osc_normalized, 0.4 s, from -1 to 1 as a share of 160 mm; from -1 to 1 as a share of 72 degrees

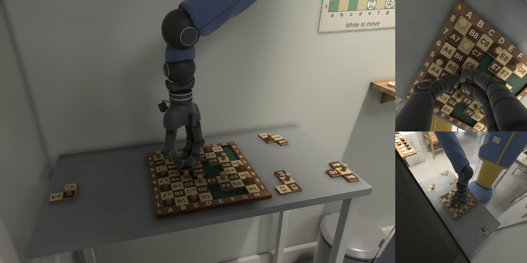R 735 -66 55, 1 1 -100, 18 -98 -1, 1, tips 0 -13 177, 15 10 178, -15 11 178. Camera 96 300 514, 75 -49 -45, -56 -83 -2

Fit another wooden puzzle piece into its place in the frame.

[-0.001, 0.005, -0.012, 0.000, 0.001, -0.007, 1.00, 0.000, 0.000, 0.000, 0.000, 0.000, 0.000, 0.000, 0.000, 0.000]
